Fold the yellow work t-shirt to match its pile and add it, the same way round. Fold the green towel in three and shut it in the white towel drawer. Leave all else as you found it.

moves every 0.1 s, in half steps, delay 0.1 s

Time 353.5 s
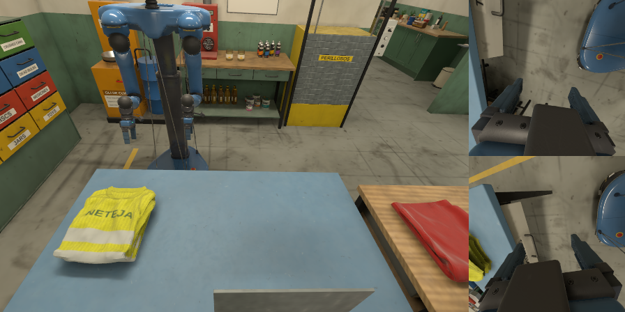C541 R353708523502594466497534594094e334682615 L440709543500598479496521598094e443681630

done
